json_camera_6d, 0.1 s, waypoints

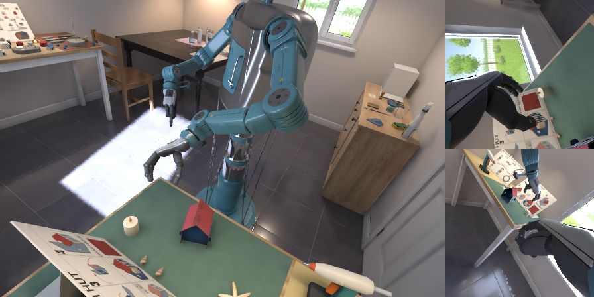R -247 -139 1082, -9 88 46, -1 46 -89, 0, tips 33 78 94, 29 110 121, 5 40 64. L -186 96 714, -12 98 -18, 98 14 10, 62, tips 15 -8 124, 24 -85 125, 6 -85 125. Base. Camera 687, 14 -79 -59
{"right": {"position": [-0.247, -0.139, 1.082], "rotation": [0.996, 0.082, 0.030, -0.012, 0.464, -0.886], "gripper": 0.000, "thumb": [0.033, 0.078, 0.094], "index": [0.029, 0.110, 0.121], "middle": [0.005, 0.040, 0.064]}, "left": {"position": [-0.186, 0.096, 0.714], "rotation": [-0.124, 0.165, 0.979, 0.985, 0.141, 0.101], "gripper": 0.062, "thumb": [0.015, -0.008, 0.124], "index": [0.024, -0.085, 0.125], "middle": [0.006, -0.085, 0.125]}, "base": [0.000, 0.000, 0.000]}

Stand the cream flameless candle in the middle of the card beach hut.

{"right": {"position": [-0.247, -0.139, 1.082], "rotation": [0.996, 0.082, 0.030, -0.012, 0.464, -0.886], "gripper": 0.000, "thumb": [0.033, 0.078, 0.095], "index": [0.029, 0.111, 0.121], "middle": [0.005, 0.040, 0.064]}, "left": {"position": [-0.229, 0.133, 0.700], "rotation": [-0.138, -0.068, 0.988, 0.984, 0.105, 0.145], "gripper": 0.062, "thumb": [0.015, -0.008, 0.124], "index": [0.024, -0.085, 0.125], "middle": [0.006, -0.086, 0.125]}, "base": [0.000, 0.001, 0.000]}
